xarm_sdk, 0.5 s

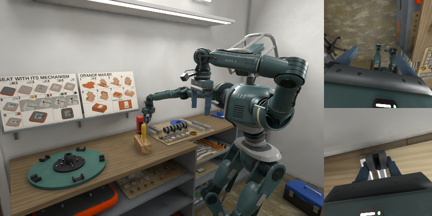R 474 -716 867, 10 -24 -97, -92 -38 0, 47. L 431 213 1202, 0 0 -100, 0 -100 0, 110. Base. Camera 794 935 1408, -26 -93 -25, -96 26 1
right.set_servo_cartesian([474.1, -716.4, 867.2, 179.8, -15.1, -67.4])
right.set_gripper_position(365)
left.set_servo_cartesian([430.6, 213.0, 1202.1, 180.0, 0.0, 0.0])
left.set_gripper_position(850)
base.move(0.0, 0.0, 0.0)

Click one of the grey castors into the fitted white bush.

right.set_servo_cartesian([473.2, -715.5, 863.2, 179.8, -14.8, -67.4])
right.set_gripper_position(291)
left.set_servo_cartesian([430.4, 213.1, 1202.0, 180.0, 0.0, 0.0])
base.move(0.1, 0.1, 0.0)
